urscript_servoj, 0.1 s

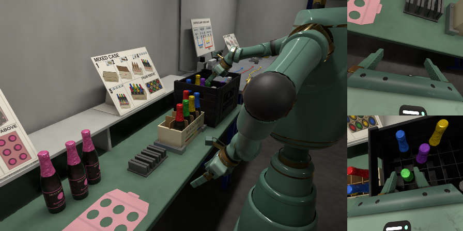R joints 62 56 -75 121 56 -85 -87, 509 -242 246, 64 0 -76, 1 -100 0, 46. L joints 53 82 -122 127 -14 -58 -49, 280 369 84, 64 0 -77, 0 -100 1, 110. Torso joints 402. Base. Camera 41 994 610, 45 -79 -41, -87 -50 1
servoj([1.0791, 0.9826, -1.3016, 2.1097, 0.9835, -1.4760, -1.5140]) # right
rq_move(149) # right
servoj([0.9307, 1.4271, -2.1227, 2.2132, -0.2522, -1.0107, -0.8568]) # left
rq_move(0) # left
set_torso([0.402])
set_base([0.000, 0.000, 0.0000])

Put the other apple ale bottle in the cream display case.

servoj([1.0516, 0.9654, -1.3123, 2.0687, 0.9201, -1.4294, -1.5263]) # right
set_base([0.000, 0.000, 0.0001])
